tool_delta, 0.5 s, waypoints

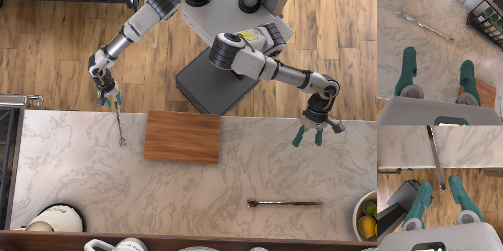R -294 1199 305, 9 89 -45, -98 0 -20, 27. L 396 997 119, -10 61 -79, -96 -26 -8, 72. Camera 1243, 1 99 17, 100 -1 0

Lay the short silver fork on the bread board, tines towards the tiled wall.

R486502538500500499500 L500500500500500500500
